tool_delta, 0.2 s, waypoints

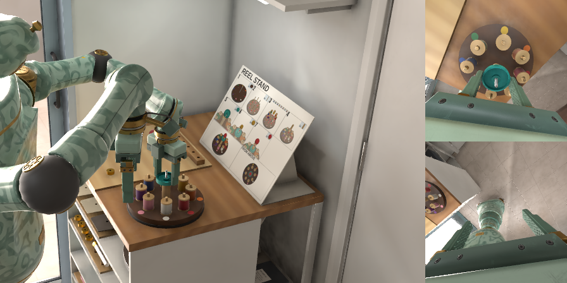R -131 720 1154, 0 100 0, 5 0 -100, 110. L -80 986 1612, 1 100 0, 74 0 -67, 57. Base. Camera 1086, 2 47 88, 100 -5 0

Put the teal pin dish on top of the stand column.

R500500500 L500501500500500500515 B500500500
